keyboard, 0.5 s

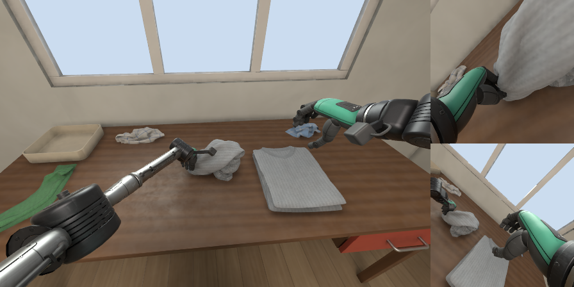R 232 255 374, -14 90 40, -32 -43 85, 52, tips 15 13 124, 21 80 126, 4 80 125, -12 81 122, -28 83 109. L -96 568 556, 0 100 0, 1 0 -100, 0, tips 14 -46 124, 23 -56 127, 4 -44 124, -13 -47 122, -28 -49 109. Base. Head -5 35. Camera 1400, 0 61 79, 100 0 0

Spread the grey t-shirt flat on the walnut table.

L> a6 r31 s6
